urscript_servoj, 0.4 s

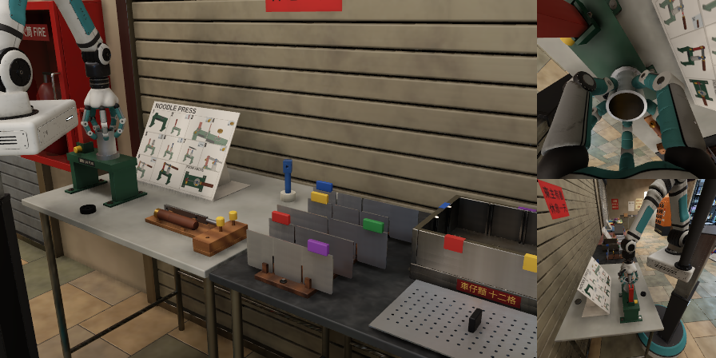R joints -70 17 130 1 33 109, 191 373 215, -1 0 -100, 78 -63 -1, 52, tips 0 -34 147, 30 -15 146, 22 26 147, -19 29 147, -33 -10 146. Torso joints 815. Base. Camera 680 -1350 615, 2 95 -31, 100 -3 -2
servoj([-1.2258, 0.3048, 2.2695, 0.0153, 0.5673, 1.8937])
rq_move(170)
set_thumb([0.000, -0.034, 0.147])
set_index([0.030, -0.015, 0.146])
set_middle([0.022, 0.026, 0.147])
set_ring([-0.019, 0.029, 0.147])
set_little([-0.033, -0.010, 0.146])
set_torso([0.815])
set_base([0.000, 0.000, 0.0000])

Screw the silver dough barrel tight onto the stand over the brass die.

servoj([-1.2268, 0.3068, 2.2670, 0.0155, 0.5692, 1.8381])
rq_move(179)
set_thumb([0.000, -0.040, 0.148])
set_index([0.045, -0.013, 0.149])
set_middle([0.021, 0.032, 0.148])
set_ring([-0.024, 0.027, 0.147])
set_little([-0.041, -0.017, 0.150])
set_base([0.000, 0.000, -0.0002])
